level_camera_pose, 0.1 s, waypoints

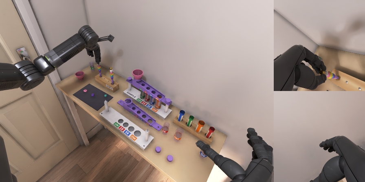R 213 323 185, -4 29 96, 96 -24 11, 96, tips 15 -12 123, 21 106 124, 4 106 125, -13 107 122, -28 104 102. L -222 496 794, 0 100 -1, 19 -1 -98, 6, tips 15 -34 125, 24 -54 126, 7 -55 125, -10 -41 66, -21 -39 60. Base. Camera 659, 1 68 73, 100 -2 0
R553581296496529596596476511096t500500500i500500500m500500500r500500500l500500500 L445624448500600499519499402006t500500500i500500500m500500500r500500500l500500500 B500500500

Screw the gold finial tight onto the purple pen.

L445624448500600500491500400000t501490497i499501498m499501498r500500499l501500498 B499501500
